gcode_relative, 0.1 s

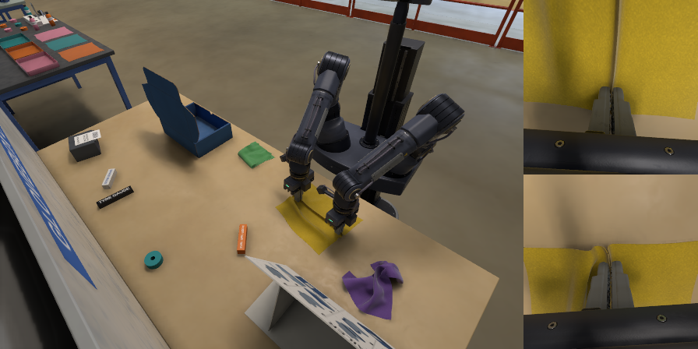R 477 -56 813, 0 0 -100, -98 19 0, 2. L 516 138 813, -1 0 -100, -98 20 1, 2. Base. Camera 1103 349 1675, -52 -49 -70, -63 77 -6

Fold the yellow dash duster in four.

T1 G91 G1 X0.1 Y0.0 Z1.9 A0.0 B0.0 C0.0 S0.0
T2 G91 G1 X0.1 Y0.0 Z1.9 A0.0 B0.0 C0.0 S0.7
